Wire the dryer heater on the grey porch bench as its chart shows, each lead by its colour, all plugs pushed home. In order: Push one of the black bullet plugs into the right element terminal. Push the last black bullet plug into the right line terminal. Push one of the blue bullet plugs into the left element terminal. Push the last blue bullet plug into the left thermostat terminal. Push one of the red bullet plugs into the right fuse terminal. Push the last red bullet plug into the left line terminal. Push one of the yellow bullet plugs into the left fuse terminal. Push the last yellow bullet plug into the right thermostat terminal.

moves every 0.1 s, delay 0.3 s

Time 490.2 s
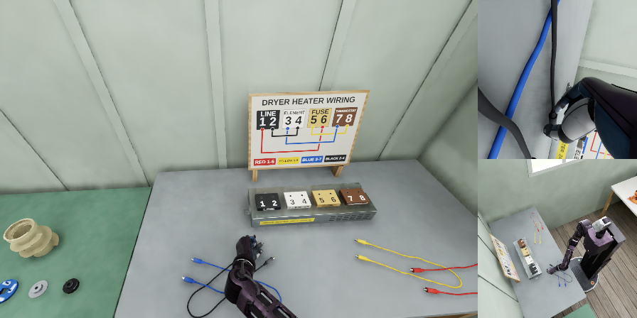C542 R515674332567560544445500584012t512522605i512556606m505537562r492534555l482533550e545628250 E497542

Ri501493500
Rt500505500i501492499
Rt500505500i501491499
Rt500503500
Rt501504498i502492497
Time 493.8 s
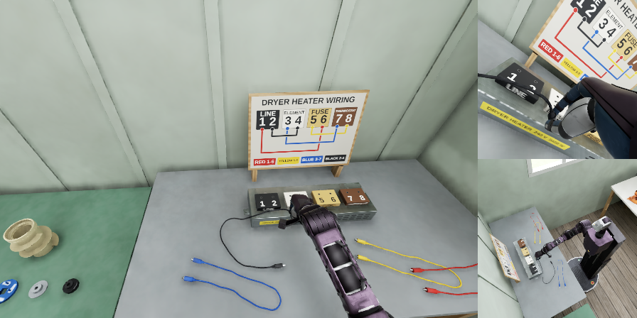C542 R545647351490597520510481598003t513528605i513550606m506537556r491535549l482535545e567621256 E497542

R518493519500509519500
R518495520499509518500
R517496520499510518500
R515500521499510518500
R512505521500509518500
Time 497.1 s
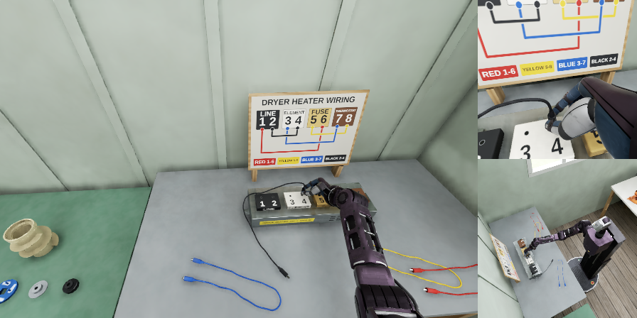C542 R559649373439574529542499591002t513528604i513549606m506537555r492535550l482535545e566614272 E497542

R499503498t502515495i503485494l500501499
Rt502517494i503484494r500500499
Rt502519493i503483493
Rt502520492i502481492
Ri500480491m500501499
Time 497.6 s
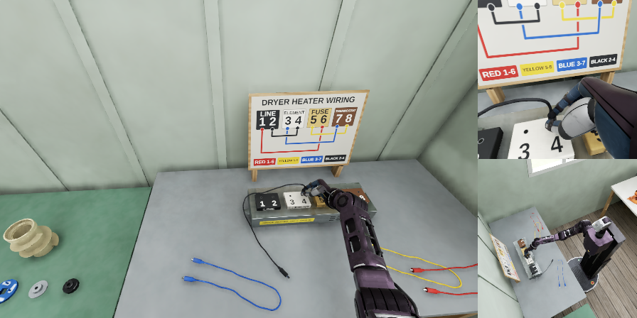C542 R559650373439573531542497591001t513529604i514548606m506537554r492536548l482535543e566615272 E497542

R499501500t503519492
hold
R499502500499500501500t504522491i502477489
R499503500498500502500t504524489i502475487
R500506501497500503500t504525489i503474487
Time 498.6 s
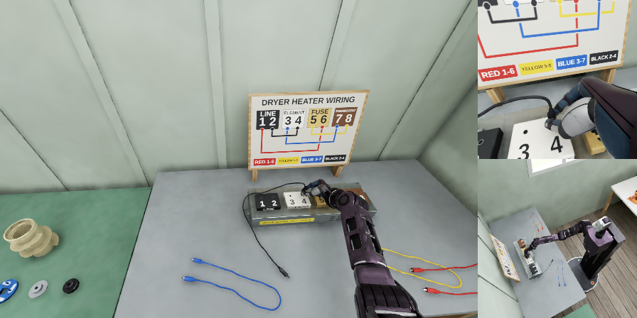C542 R560651374437572530543500590001t515530604i513549606m506538553r492536547l482535543e566614274 E497542

hold
Rt498523489i505474487
hold
hold
R496508498500500497500
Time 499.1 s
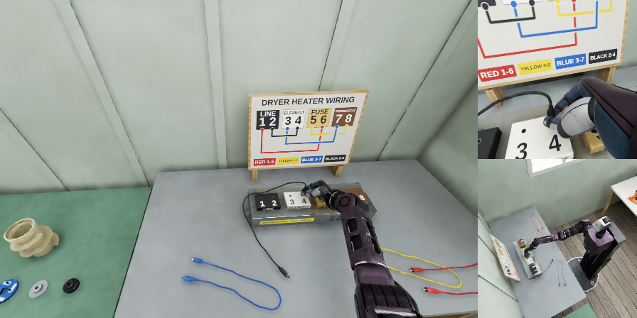C542 R560651374436570531543499590000t518531604i513549606m506538553r492536547l482535543e566614274 E497542

R494508497503500493500
R493508496504500491500t496523490i505473487
R493508496504499492500
R494508497502499494500
hold
hold
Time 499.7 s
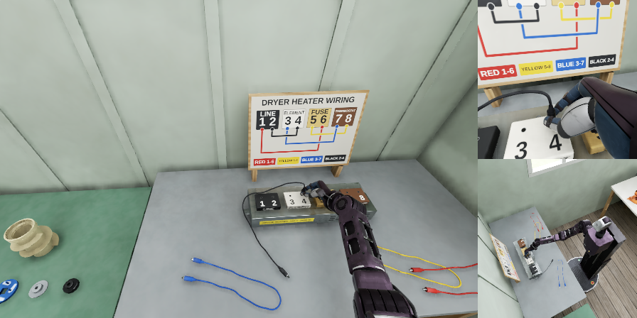C542 R560651373442574535543491590000t517531604i513550606m506538553r492536547l482535543e565616271 E497542

hold
R497503499496500500500
R497500500494500499500t497521490i505471486
R497499501494500499500
R498498501496500500500t498517493i504478490
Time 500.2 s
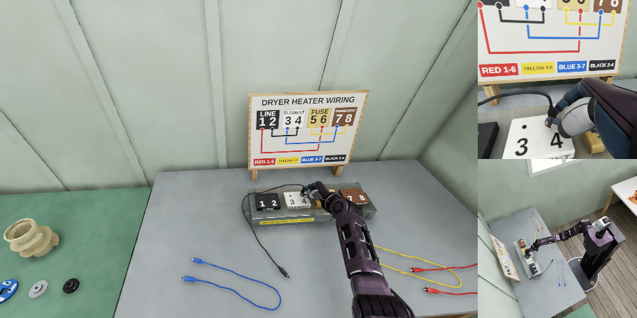C542 R559652373445575536542488590000t515532604i513550606m506538553r492536547l482535543e565616270 E497542

R498498500498500500500t500506498i501492498
Rt501500500i499502500
Rt501498500i499504500
Rt501496500i499505500
Rt500492500i500507499m500498503r500500501l500499503
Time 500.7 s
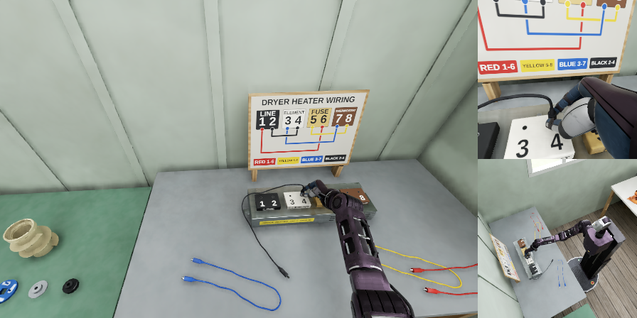C542 R559651373445578531542493590002t513530604i513551606m506538553r492536547l482535543e564616271 E497542

Rt499494500i500504499m500497505r500498505
Ri500501499m500499504r500499504l500499503
Rm500500505
Ri500499500m499501505r500500502l501498503
hold
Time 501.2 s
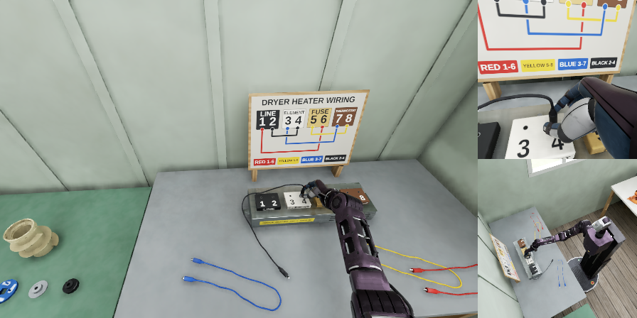C542 R559651373445578531542493590012t514523604i513558605m506536556r492534550l481534546e564616271 E497542

Rm500500502r500500502l501499502
Rm500500501r500500502l500500501
Rm500500501l500500501
R501495498
R505486496r500500501
R510474493
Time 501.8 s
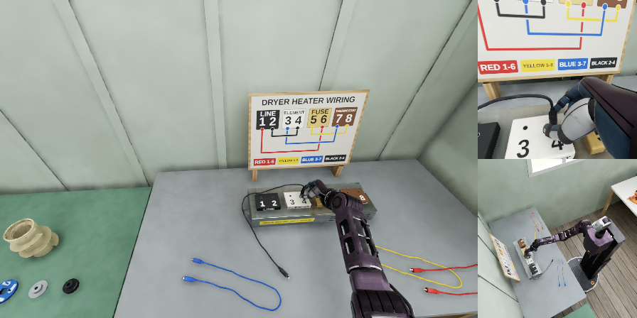C542 R559651373445578531542493590012t513522604i513557605m505536562r492534554l482533549e564616271 E497542

R515463490
R516461481
R515464468
R511475458
R507487453
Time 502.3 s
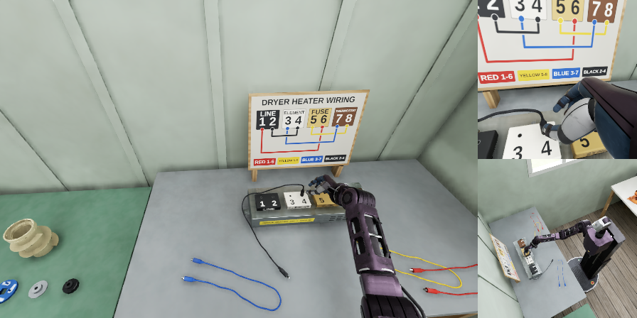C542 R564638369446578531542493590012t513522604i513557605m505536562r492534555l482532550e570615267 E497542

R503496455
R501500461
R500500473
R500500486
hold
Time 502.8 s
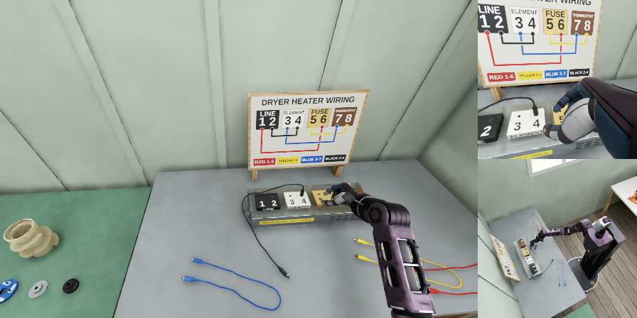C542 R568632349446578532543493590012t513522604i513557605m505536562r492534555l482532550e577619249 E497542

hold
hold
hold
R499500500
Rt499497501i499504501
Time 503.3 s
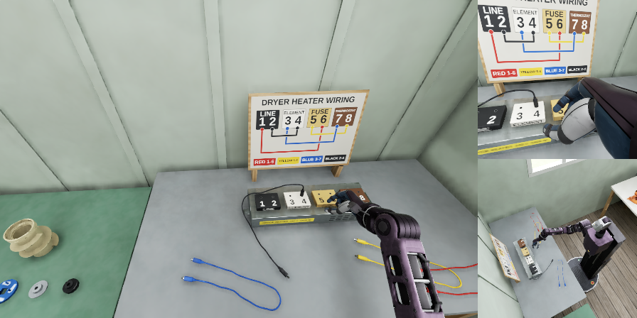C542 R569632345445578531542493590012t513522604i513557605m505536562r492534555l482532550e577619246 E497542

Rt499487502i499515502
Rt499476501i500525500
Rt500473498i501525497
Rt500480497
Ri501507498
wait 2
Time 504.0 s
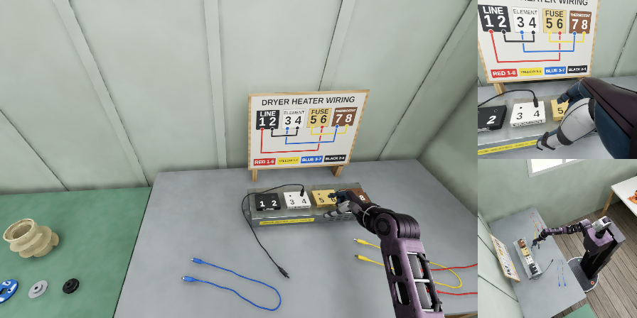C542 R569632345445578531542493590052t512496605i512584605m505536562r492534555l482532550e577619246 E497542

hold
R497499501
R494498505501499499500
R489496510502498499500e502498507
R483493515504497498500e504496511
R477491519506496497500e505495514
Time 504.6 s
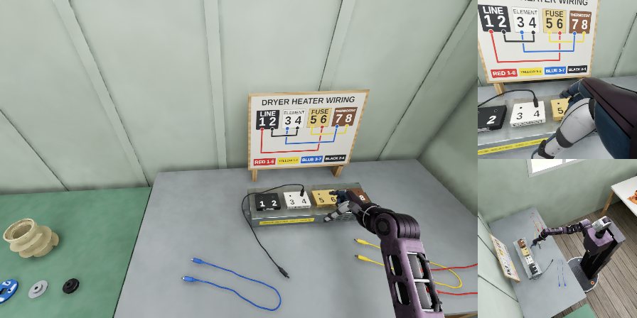C542 R568632346445578531542493590061t512489603i513589604m505536562r492534555l482532550e577619247 E497542

R471489523508495496500e504493517
R466487525509494496500e505491520
R461485525510493496500e506489522
R457485524511491495500e507488524
R453486522513490494500e508485525
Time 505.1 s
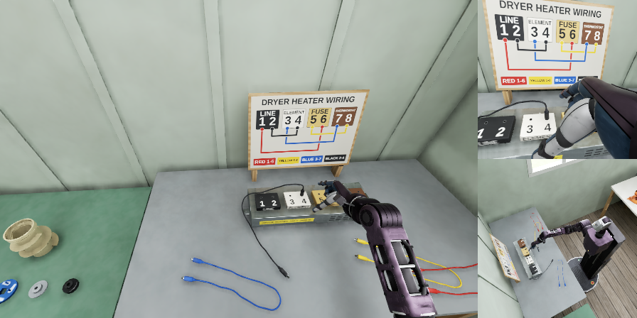C542 R558628354447577535536483592061t512489603i513589604m505536562r492534555l482532550e579616254 E497542

R451487518514488494500e509483525
R451489513514486494500e509481525
R452493508513484494500e510479525
R455497502513483493500e511476524
R461501496512482493500e513474522
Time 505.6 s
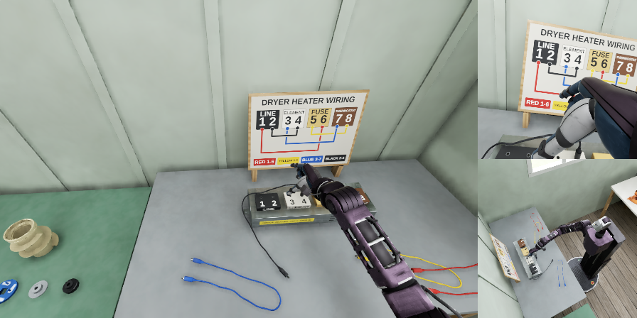C542 R536621365448574541518462591061t512489603i513589604m505536562r492534555l482532550e582609266 E497542

R469504492511481494500e514471520
R480507489508480495500e516468519
R491510486505480495500e517465516
R501514482502480495500e518464513
R510517478499481494500e517466509
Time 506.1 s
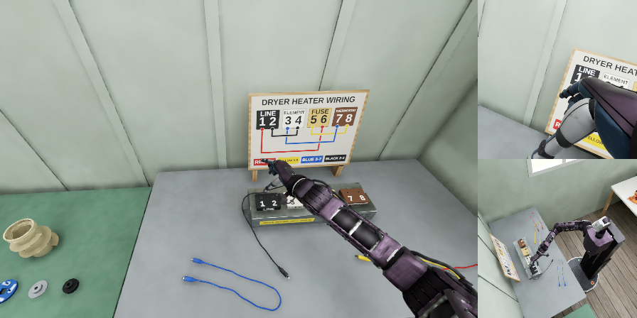C542 R518621365443572540487444582061t512489603i513589604m505536562r492534555l482532550e587597277 E497542

R520520475496482493500
R527522472492483493500
R533522471490485493500
R536520470488488493500
R537519470487490492500e512478496
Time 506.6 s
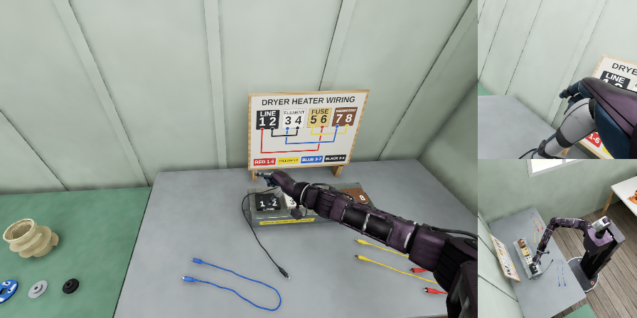C542 R522630355441578522457446573061t512489603i513589604m505536562r492534555l482532550e595581281 E497542

R536516472487491493500
R533513474488493494500
R529510477489495495500
R524507481491497496500
R518505486493498497500
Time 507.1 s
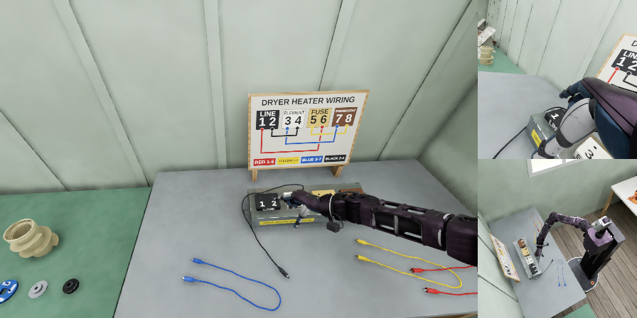C542 R539640340448585495438467571061t512489603i513589604m505536562r492534555l482532550e601571279 E497542

R510503491496498498500
R503501496498499499500
hold
R499499499
R499499499
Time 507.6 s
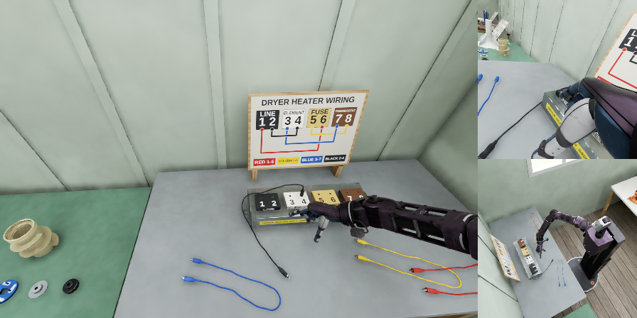C542 R549643333453587483434478572061t512489603i513589604m505536562r492534555l482532550e603568278 E497542

hold
R497501499500496499500t500508501i499492501
R493503497501489497500t500511497i499488496
R488505495503483496500t500513493i499488492
R486506493503480496500t500512487i500489487
R486507492503479496500t501511490i501490491
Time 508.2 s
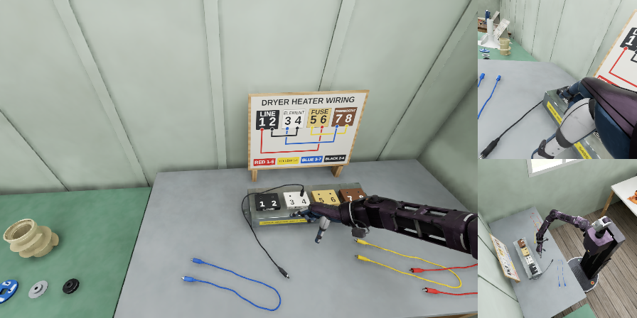C542 R549643332455587481431479570053t512494604i513583605m505536562r492534555l482532550e602568279 E497542

R487507493503479496500t501511493i502490495
R487508493504479497500t501511498i501490499
R487508493503479497500t500506499i500495500
R487508492503479497500t500502500i500495500
R487508493503480496500
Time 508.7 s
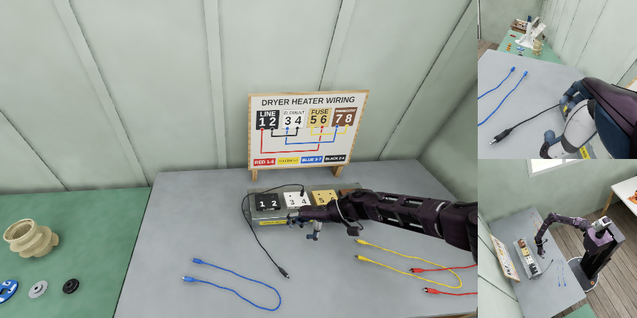C542 R543646329468591473411481542024t514514591i514564592m505536562r492534555l482532550e595570287 E497542

R487508493504480496500t500501500
R487509493504479496500t500503500
R488509493503479496500t501504500i500499500
R488510493503479496500t501502499i501496499
R489510493503480497500t500501500i500499500e478502514
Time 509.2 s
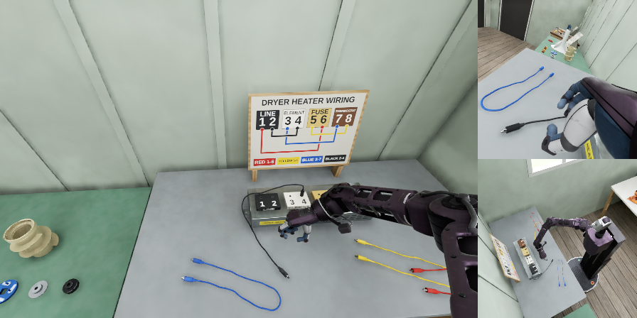C542 R538651326483594470401485507016t514519591i514558592m505536562r492534555l482532550e586572294 E497542

R489511493503480497500t500502499i500497499
R489511493503480496500t500501500i500501500
R490512493504480496500
R490512494504480496500
R491512494503479496500
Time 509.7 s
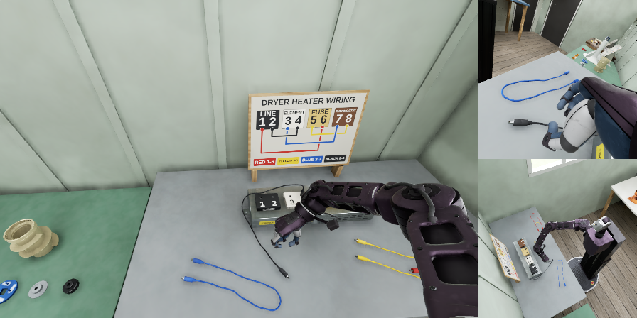C542 R534656323499596472405491472011t514522590i515555591m505536562r492534555l482532550e575574300 E497542

R490512493503480497500
R489514493503482497500
R490513493503487498500
R494507496501493498500
hold
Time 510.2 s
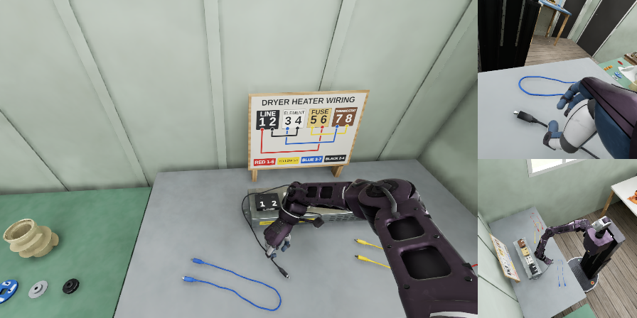C542 R530663320513597479419498441011t514522590i515556591m505536562r492534555l482532550e564577304 E497542

R499499499500500500500
hold
hold
R506508492
R512517485500499500500
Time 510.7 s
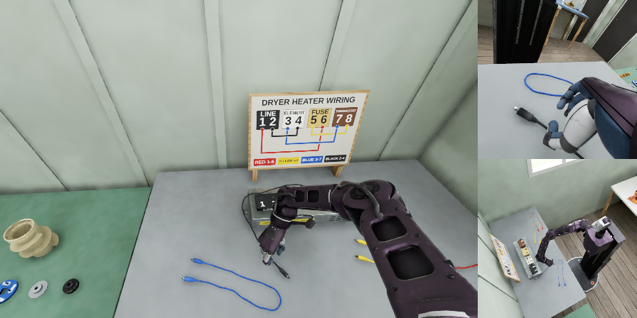C542 R528666319516597482425500434011t514522590i515556591m505536562r492534555l482532550e562578304 E497542

R515522483
R512521486
R507518491
R502514495
R500507498
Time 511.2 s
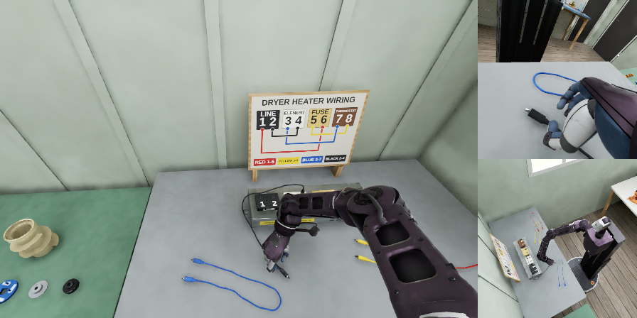C542 R533672314516597482426500433011t514522590i515556591m505536562r492534555l482532550e564582302 E497542

R499503499
hold
Rt500505500i500495500
hold
Ri500495500
